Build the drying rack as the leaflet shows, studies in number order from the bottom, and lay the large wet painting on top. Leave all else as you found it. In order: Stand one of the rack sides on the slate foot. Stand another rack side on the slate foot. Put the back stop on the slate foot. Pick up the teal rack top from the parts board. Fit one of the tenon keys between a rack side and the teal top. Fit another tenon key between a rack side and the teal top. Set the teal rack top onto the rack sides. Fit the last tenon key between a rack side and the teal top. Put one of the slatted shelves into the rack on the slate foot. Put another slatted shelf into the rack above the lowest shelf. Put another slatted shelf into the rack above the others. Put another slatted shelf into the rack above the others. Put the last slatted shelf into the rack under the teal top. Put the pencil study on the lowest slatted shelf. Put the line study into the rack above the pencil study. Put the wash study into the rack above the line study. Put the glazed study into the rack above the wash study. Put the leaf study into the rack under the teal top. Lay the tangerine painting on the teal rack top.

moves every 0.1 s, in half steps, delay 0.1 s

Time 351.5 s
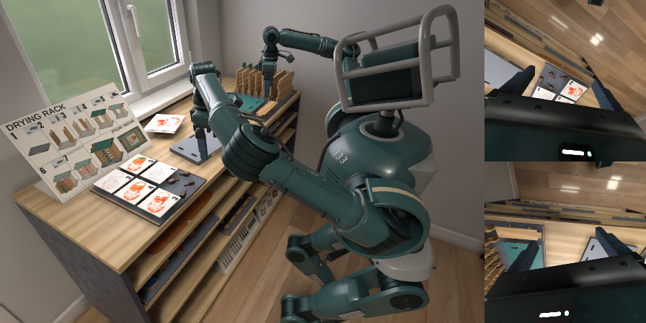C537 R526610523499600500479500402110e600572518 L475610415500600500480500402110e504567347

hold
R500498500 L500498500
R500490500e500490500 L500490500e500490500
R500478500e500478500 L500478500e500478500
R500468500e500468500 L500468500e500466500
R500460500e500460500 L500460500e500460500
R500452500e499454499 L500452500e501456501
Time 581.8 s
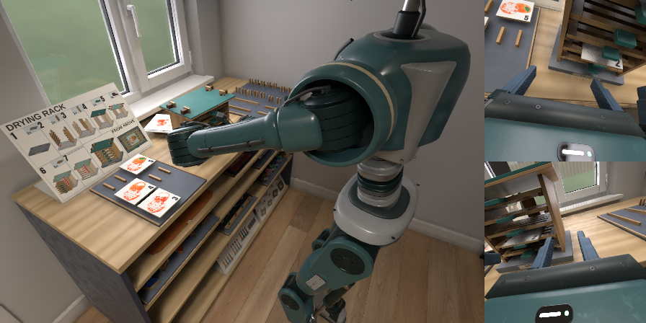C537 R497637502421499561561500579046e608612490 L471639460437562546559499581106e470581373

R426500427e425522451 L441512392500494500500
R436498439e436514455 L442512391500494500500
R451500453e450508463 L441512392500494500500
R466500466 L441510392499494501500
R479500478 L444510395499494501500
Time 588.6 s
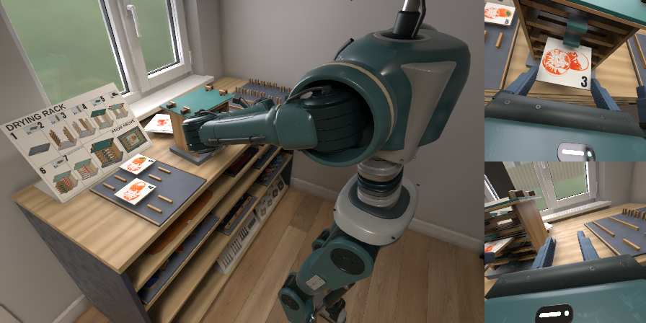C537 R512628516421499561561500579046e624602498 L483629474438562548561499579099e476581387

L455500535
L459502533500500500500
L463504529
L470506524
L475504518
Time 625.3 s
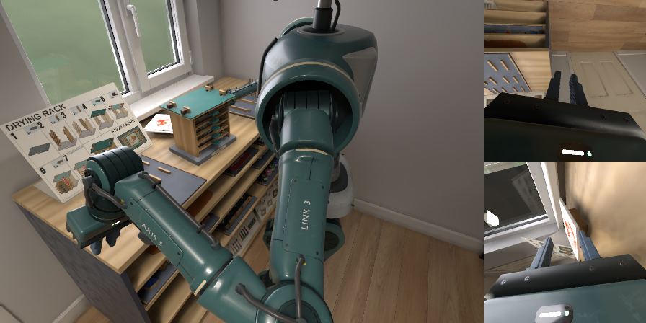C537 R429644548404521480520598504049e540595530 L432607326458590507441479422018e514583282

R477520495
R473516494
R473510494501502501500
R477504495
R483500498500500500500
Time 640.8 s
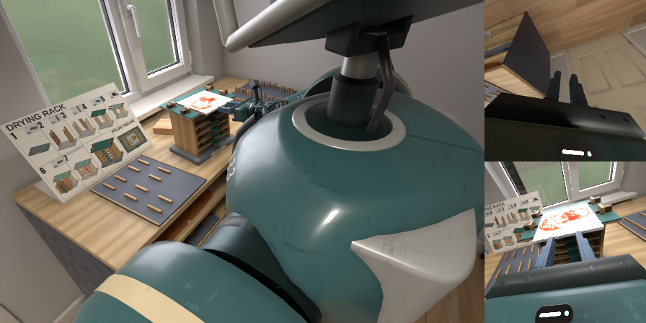C537 R481604476422517560561500579040e587558425 L393607267463590522417479448018e454583198

R491500510e503536494
R485500513e502548491
R478498518e495552493
R477500520501500501500e486544498
R474500520e483534501
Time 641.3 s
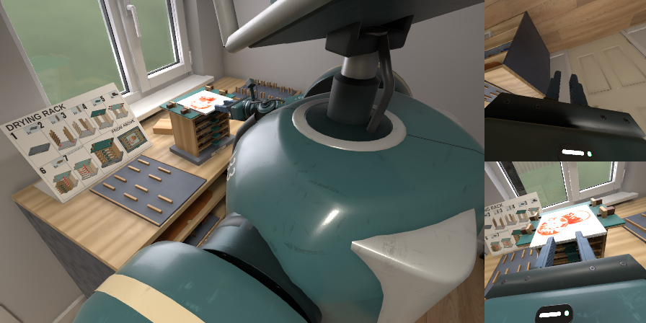C537 R477604479422516560561500579040e587568424 L393607267463590522417479448018e454583198

R475500518e478528504
R477500517e480522504
R481500515e485518502
R485500511
R492500506
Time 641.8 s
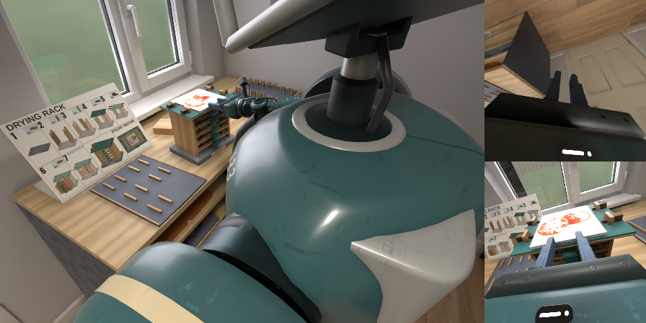C537 R471604484422516561561500579040e582576424 L393607267463590522417479448018e454583198

hold
R499500501
hold
hold
R504500496500500500520
R512498489
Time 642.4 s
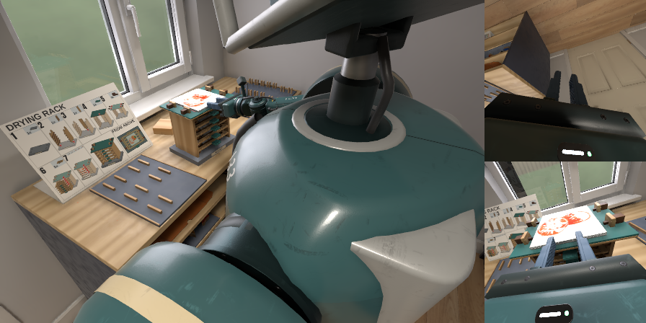C537 R470604484422516561561500579040e581577425 L393607267463590522417479448018e454583198

R526494483
R538490475
R548486468e526400507
R549484461e497346519
R549480455e474336514
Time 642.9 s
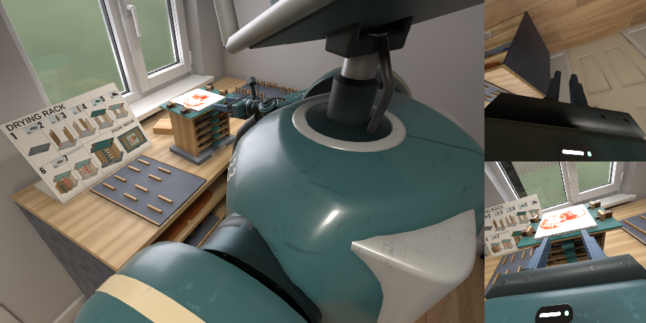C537 R478602479422516561561500579060e587564425 L393607267463590522417479448018e454583198

R557476455
R556478462
R543484474
R526492486
R511496497500502500500
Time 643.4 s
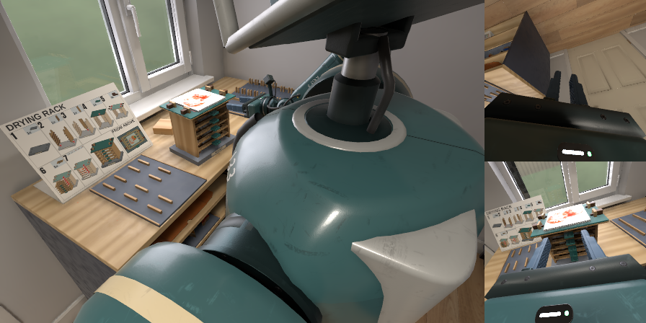C537 R492597468421516560561500580060e582532425 L393607267463590522417479448018e454583198

R503498500
hold
R500500500
hold
hold
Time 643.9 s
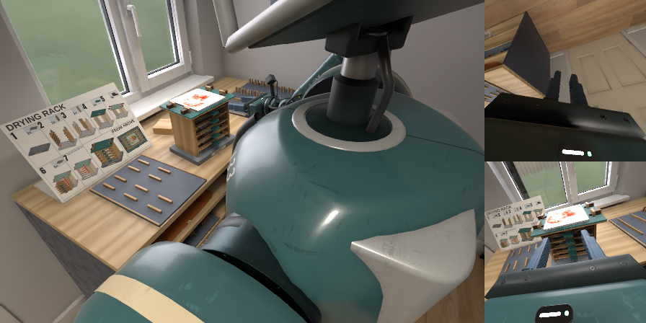C537 R492597467422516560561500579060e582530424 L393607267463590522417479448018e454583198

hold
hold
hold
hold
hold
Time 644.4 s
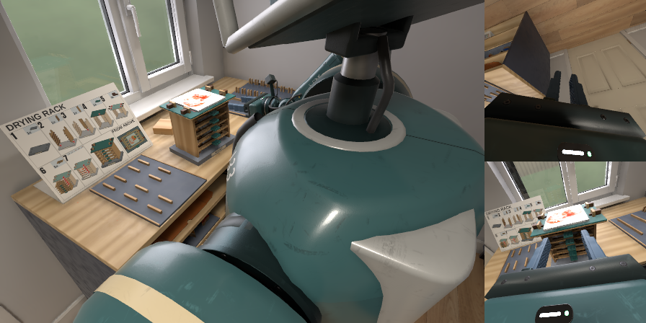C537 R492597467422516561561500579060e582530424 L393607267463590522417479448018e454583198

done
